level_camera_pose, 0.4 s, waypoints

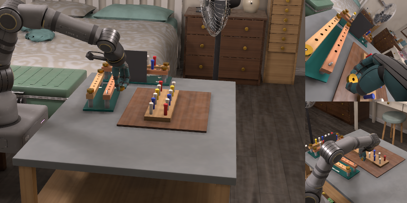R -101 561 1693, 0 100 0, 41 0 91, 19, tips 12 22 104, 18 54 105, 3 54 105. Base. Camera 662, 1 34 94, 100 -2 0
R475640673500600500541500591019t500500500i500500500m500500500 B500500500

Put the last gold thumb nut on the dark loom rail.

R462641680499600500523500597004t501509498i499494498m500497499
